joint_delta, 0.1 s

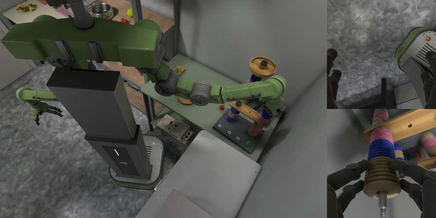R joints 98 27 40 55 152 127 10, 63 -807 1083, 23 -36 -90, 84 54 0, 29, tips 19 -25 144, 18 21 144, -18 35 146, -18 -34 146. L joints 102 -18 29 95 130 134 148, 11 508 842, 0 0 -100, 51 -86 0, 126, tips 18 74 147, 18 -74 147, -18 -74 147, -18 74 147. Torso joints 777. Base. Camera -546 -357 1942, 53 9 -84, 12 -99 -3

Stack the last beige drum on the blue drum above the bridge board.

R499498500501500499501499t500500500i500499500m500486497r500514497 L500499500501500500500500 B500500500
